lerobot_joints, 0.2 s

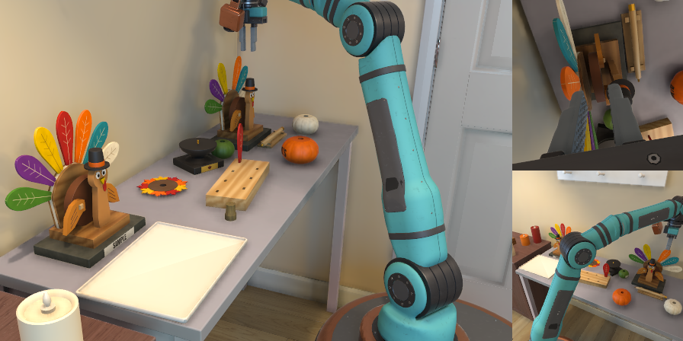R joints 39 19 64 0 99 -127, 662 -483 286, -4 3 -100, -100 3 4, 22. Base. Camera 109 1137 556, 28 -88 -37, -95 -31 2
{"j1.pos": 38.8, "j2.pos": 19.2, "j3.pos": 64.2, "j4.pos": -0.1, "j5.pos": 99.1, "j6.pos": -126.9, "grip.pos": 20, "forward.pos": 0.0, "left.pos": 0.0, "turn_left.pos": 0.0}

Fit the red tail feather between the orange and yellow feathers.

{"j1.pos": 32.8, "j2.pos": 10.6, "j3.pos": 76.9, "j4.pos": -8.3, "j5.pos": 90.2, "j6.pos": -123.4, "grip.pos": 20, "forward.pos": 0.1, "left.pos": 0.1, "turn_left.pos": 0.0}
